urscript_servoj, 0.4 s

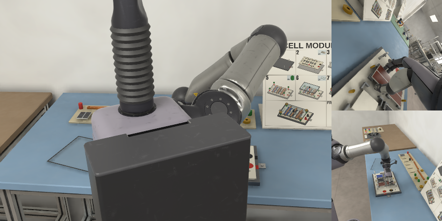R joints 129 55 21 120 88 89 -9, 342 -324 34, -4 -3 -100, -49 -87 4, 41, tips 12 12 105, 20 65 105, 5 65 105, -8 35 50. Torso joints 792. Base. Camera -578 164 694, 84 -29 -45, -35 -93 -5
servoj([2.2601, 0.9598, 0.3745, 2.0912, 1.5361, 1.5617, -0.1522])
rq_move(127)
set_thumb([0.012, 0.012, 0.105])
set_index([0.020, 0.065, 0.105])
set_middle([0.005, 0.065, 0.105])
set_ring([-0.008, 0.035, 0.050])
set_torso([0.792])
set_base([0.000, 0.000, 0.0000])

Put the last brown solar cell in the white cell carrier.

servoj([2.2484, 0.9559, 0.3758, 2.0865, 1.5333, 1.5544, -0.1488])
rq_move(174)
set_thumb([0.013, 0.018, 0.104])
set_index([0.020, 0.062, 0.105])
set_middle([0.005, 0.062, 0.105])
set_base([0.000, 0.000, 0.0001])
